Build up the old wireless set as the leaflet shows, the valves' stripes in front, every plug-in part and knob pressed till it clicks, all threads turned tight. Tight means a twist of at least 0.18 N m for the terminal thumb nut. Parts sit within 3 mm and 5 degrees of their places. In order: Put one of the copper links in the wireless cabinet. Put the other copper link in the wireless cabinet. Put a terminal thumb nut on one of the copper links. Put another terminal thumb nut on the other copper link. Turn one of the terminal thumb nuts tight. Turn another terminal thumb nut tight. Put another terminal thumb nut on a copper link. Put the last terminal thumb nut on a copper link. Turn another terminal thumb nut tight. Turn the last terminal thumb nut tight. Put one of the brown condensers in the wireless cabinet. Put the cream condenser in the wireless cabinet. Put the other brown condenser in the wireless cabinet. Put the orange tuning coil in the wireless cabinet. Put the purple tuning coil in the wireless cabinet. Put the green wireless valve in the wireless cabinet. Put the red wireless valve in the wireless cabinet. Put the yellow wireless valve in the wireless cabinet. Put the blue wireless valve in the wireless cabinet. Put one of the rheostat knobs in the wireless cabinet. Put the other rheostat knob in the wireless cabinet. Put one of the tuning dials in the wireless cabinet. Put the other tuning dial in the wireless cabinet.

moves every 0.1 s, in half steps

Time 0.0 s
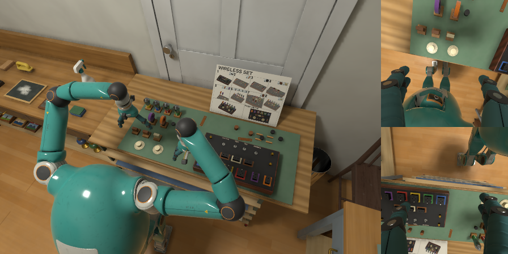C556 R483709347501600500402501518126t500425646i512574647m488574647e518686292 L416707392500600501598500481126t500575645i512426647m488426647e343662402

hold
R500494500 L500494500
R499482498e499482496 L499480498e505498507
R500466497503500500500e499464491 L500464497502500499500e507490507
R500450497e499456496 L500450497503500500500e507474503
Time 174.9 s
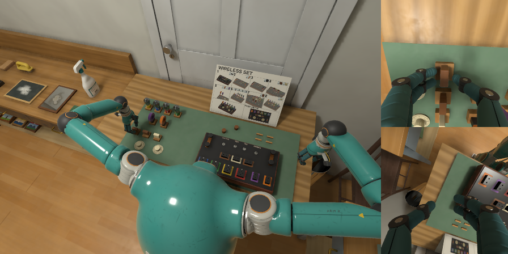C556 R610724349500600500401500488034t500474645i512525646m488525647e618661275 L392765429501600500536499593028t500523645i512478646m488478646e363667370

Lt500501501i500500501m500500501
Lt500502501i500499501m500499501
hold
Lt500496500i500505500m500504500
Lt500495500i500506500m500505500
Lt500495500i500506500m500505500
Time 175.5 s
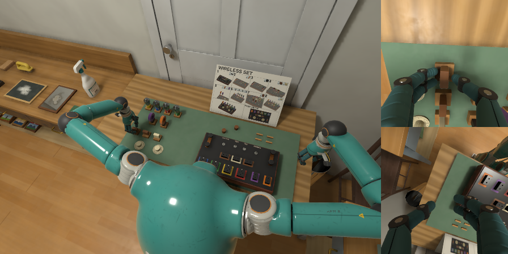C556 R610724349500600500401500488034t500474645i512525646m488525647e618661275 L392766429501600501536499593024t500521646i512481647m488480647e364668371

Lt500495500i500506500m500505500
Lt500495500i500506500m500505500
Lt500495500i500506500m500505500
Lt500497500i500503500m500505500
Lt500497499i500503499m500502499
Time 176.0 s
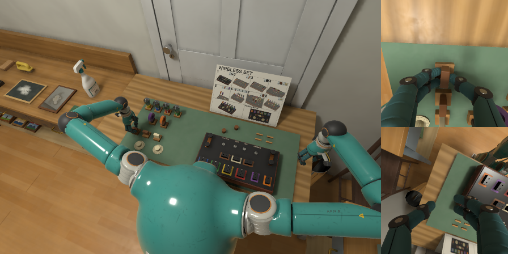C556 R611724349500600500401500488034t500474645i512525646m488525647e618661275 L392766429501600501536499593013t500516646i512486648m488485647e364668371

Lt500492497i500507497m500505498
Lt500487494i500510495m500508496
L500496500t500486494i500511495m500510496
L500480500m500510496
L504460499i500511496
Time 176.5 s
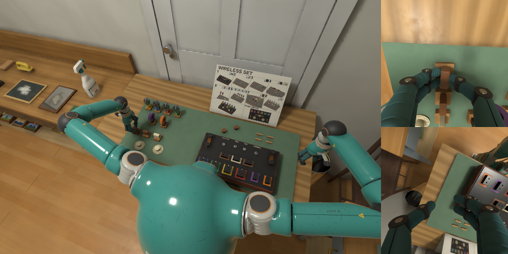C556 R610724349500600500401500488034t500474645i512525646m488525647e618661275 L392764429501600501536499593011t500515645i512487647m488486646e363667370

L516444492
L533436486
L559442476498500501500
L582450467
L593462463
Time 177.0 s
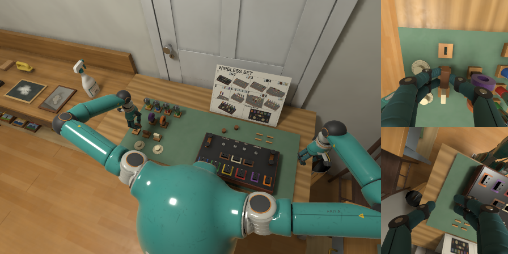C556 R610724349500600500401500488034t500474645i512525646m488525647e618661275 L404749424501600501536499593011t500515645i512487647m488486646e362663367

L597470462e517494522
L599478461
L600482460
L598488459498500501500
L599488461
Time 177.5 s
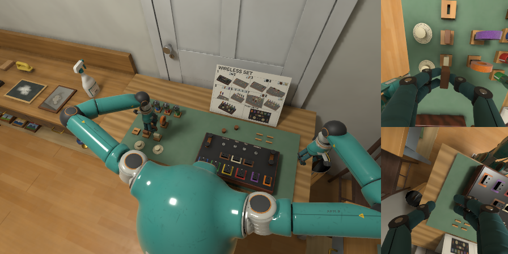C556 R610724349500600500401500488034t500474645i512525646m488525647e618661275 L430743413500600500536499593011t500515645i512487647m488486646e368663375

L602488460
L602490460500500500500e559500561
L600492460
L600494460
L602496460
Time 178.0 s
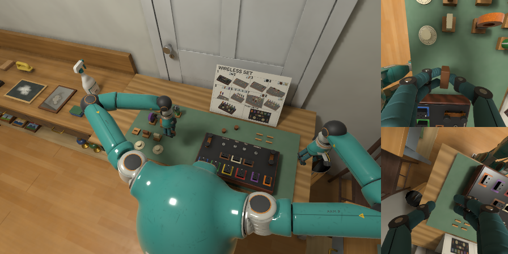C556 R611724349500600500401500488034t500474645i512525646m488525647e618661275 L455741403500600501536499593011t500515645i512487647m488486646e385664392

L602496460
L602496460e600500550
L600496460e605498542
L602498460e611500533
L602498460
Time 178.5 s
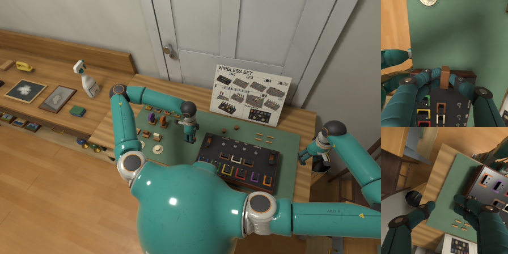C556 R610725349500600500401500488034t500474645i512525646m488525647e618661275 L482740392500600500536500593011t500515645i512487647m488486646e413665405

L602500460
L599500461
L600502458
L598506459
L589510464
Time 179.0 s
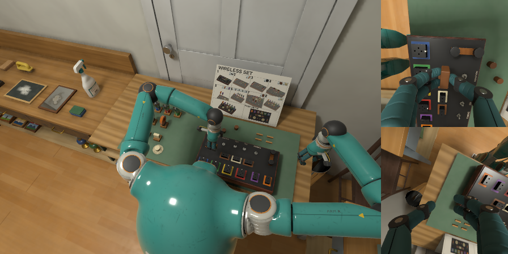C556 R611724349500600500401500488034t500474645i512525646m488525647e618661275 L512740379500600500536500593011t500515645i512487647m488486646e443667406

L574516470
R500500500 L550526479
L528534489
L510522498
L502508499
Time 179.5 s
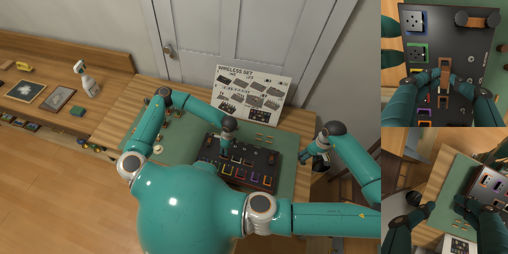C556 R611725349500600500401500488034t500474645i512525646m488525647e618661275 L524746374500600500536500593011t500515645i512487647m488486646e457672404

hold
hold
L500500500500498500500
L498504501500494500500
L496506500500490500500e498496501
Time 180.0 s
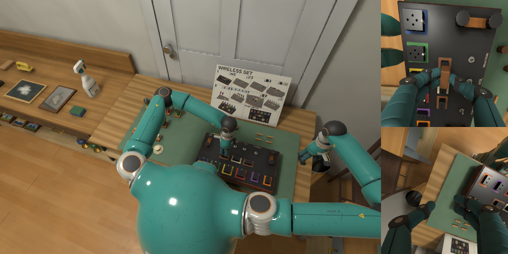C556 R611724349500600500401500488034t500474645i512525646m488525647e618661275 L524747374501600500533500594011t500515645i512487647m488486646e456672404

L496508500500492500500e500496500
L500508500
L500510500
L500512500
L500512500
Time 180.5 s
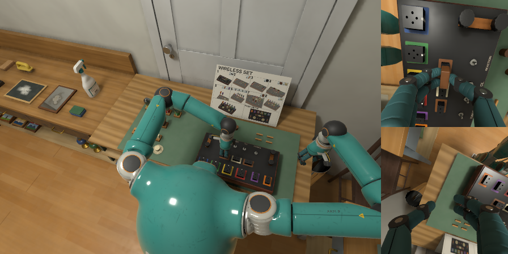C556 R611724349500600500401500488034t500474645i512525646m488525647e618661275 L524749374501600500531500595011t500515645i512487647m488486646e456672404

L500510500
hold
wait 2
L500502500t500479490i500517493m500516493
L500506500t500471483i500524488m500523489
L500510500t500470483i500525488m500524489
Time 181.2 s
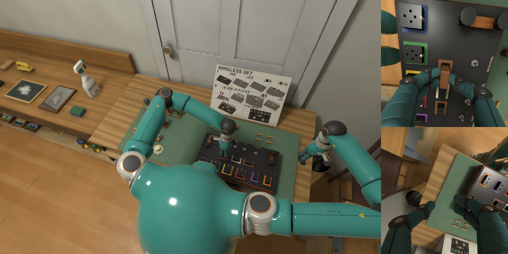C556 R611724349500600500401500488034t500474645i512525646m488525647e618661275 L524751374501600500531500595010t500514645i512487647m488487646e457674404

L500512500
L500516500
L500520500
L500524500
L500528500
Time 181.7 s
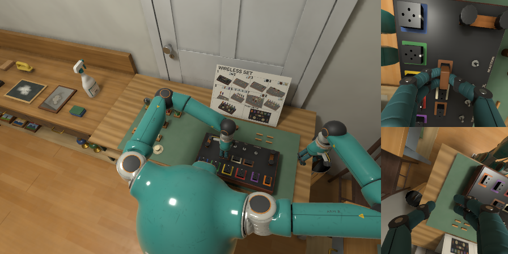C556 R610724349500600500401500488034t500474645i512525646m488525647e618661275 L524752374501600500531500595009t500513645i512488646m488487646e457674404

L501500502500500500500
L500500500
hold
R500498500 L500502500
hold
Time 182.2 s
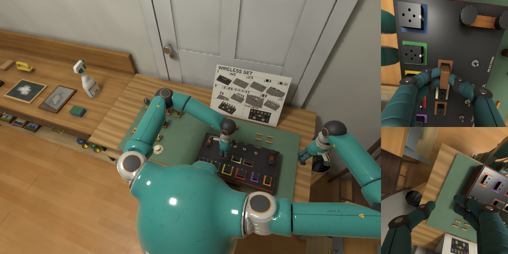C556 R611724349500600500401500488034t500474645i512525646m488525647e618661275 L524752374501600500531500595010t500514645i512488647m488487646e457674404

hold
Lt500472484i500524488m500522489
L498502501t500486494i500512496m500511496
Lt500501500i500500501m500500501
L498500501t500502500i500498500m500498500
L498498501t500502500i500497500m500497500
L500484500t500503499i500496499m500496499
L496466501t500507500i500492500m500493500
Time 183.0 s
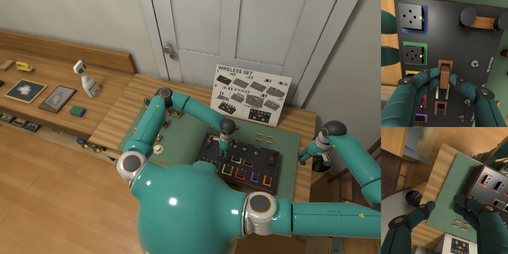C556 R611725349500600500401500488034t500474645i512525646m488525647e618661275 L524750374501600500531500595016t500517645i512484647m488484646e456673404

L476458509t500507500i500493500
L452462520t500504501
L426472530498502501500
L409484536
L402496541
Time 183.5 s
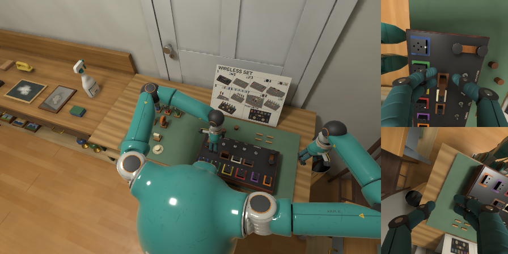C556 R611725349500600500401500488034t500474645i512525646m488525647e618661275 L512742379501600500532500595029t500523646i512478647m488478647e439668407

L402500541501502502500
L400500542e392490491
L401502539e394488484
L401504539
L401506539498502501500
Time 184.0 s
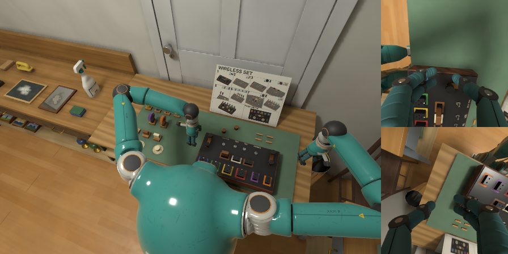C556 R611725349500600500401500488034t500474645i512525646m488525647e618661275 L482742392501600500533500595029t500523646i512478647m488478647e410666404

L402502541
L401506539
L402510541
L402512541501502502500e420492447
L402514541e428490444
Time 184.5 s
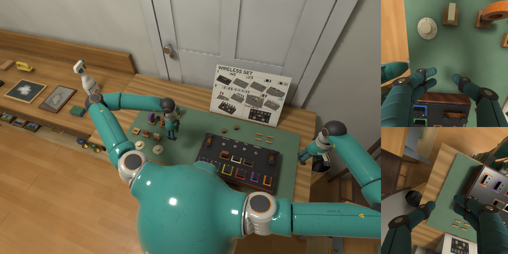C556 R611725349500600500401500488034t500474645i512525646m488525647e618661275 L456744403501600500534500594029t500523646i512478647m488478647e384665391

L404516540
L403522538
L409530536500502500500
L423538533
L440544527
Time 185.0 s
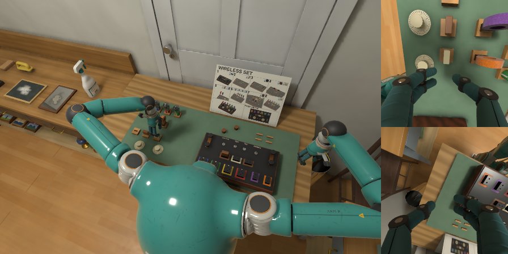C556 R611725349500600500401500488034t500474645i512525646m488525647e618661275 L431751413501600500535500594029t500523646i512478647m488478647e370665379

L463546516
L483542506
L494526502
hold
hold
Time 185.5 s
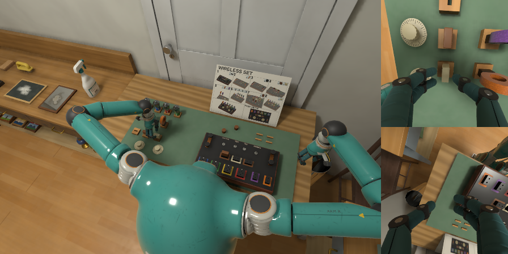C556 R611725349500600500401500488034t500474645i512525646m488525647e618661275 L426759415500600500535500594029t500523646i512478647m488478647e369668378

hold
L504514500
L507530502502502499500
L505532502
L503524501
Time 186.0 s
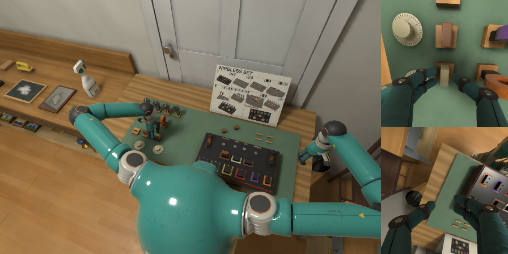C556 R611725349500600500401500488034t500474645i512525646m488525647e618661275 L427765416501600501536499593029t500523646i512478647m488478647e370670380

L502514499
hold
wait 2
Lt500494500i500506500m500505500
hold
Lt500494500i500506500m500505500
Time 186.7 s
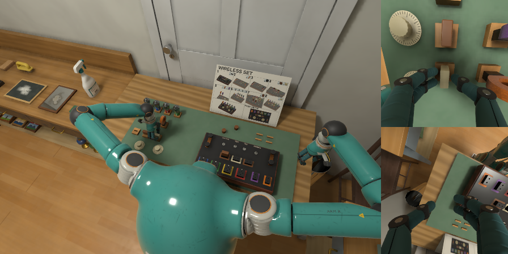C556 R611725349500600500401500488034t500474645i512525646m488525647e618661275 L427766415501600501536499593024t500521646i512480647m488480647e371671381

Lt500494500i500506500m500505500
Lt500495500i500506500m500505500
Lt500494500i500506500m500505500
Lt500498499i500502499m500501500
Lt500493497i500506497m500504498
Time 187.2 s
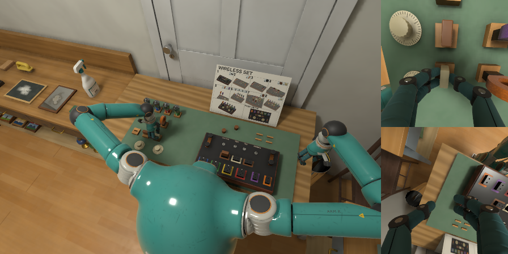C556 R611725349500600500401500488034t500474645i512525646m488525647e618661275 L427766415501600501536499593013t500515647i512485648m488485647e371671381

Lt500489495i500509496m500508497
Lt500486494i500511496m500510496
L500490500i500511496
L500470500m500510496
L504448499
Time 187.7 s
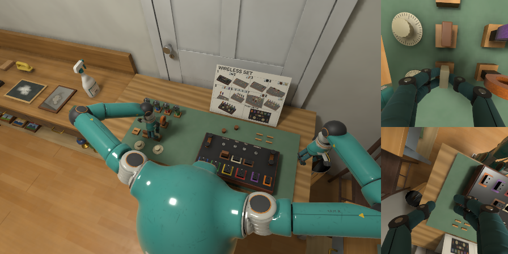C556 R611725349500600500401500488034t500474645i512525646m488525647e618661275 L427764416501600501536499593011t500514646i512486647m488485647e370670380

L512434493
L529428487e502472495
L552428479
L572436471
L585446466
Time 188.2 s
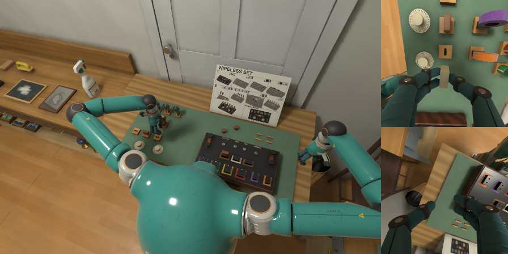C556 R611725349500600500401500488034t500474645i512525646m488525647e618661275 L438745411501600501536499593011t500514646i512486647m488485646e372664380

L591460464
L593470463
L599476461e572494556
L600480460e582490555
L598484459
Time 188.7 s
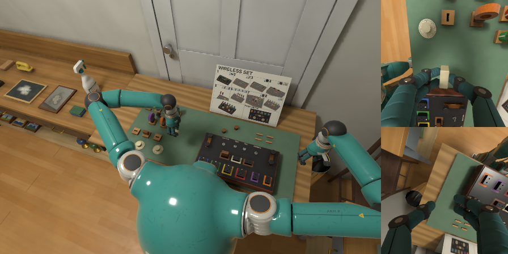C556 R611725349500600500401500488034t500474645i512525646m488525647e618661275 L460737402501600501536499593011t500514646i512486647m488485646e389662394

L600486458
L599490461
L599492461
L599494461e608494526
L598496459e611492516
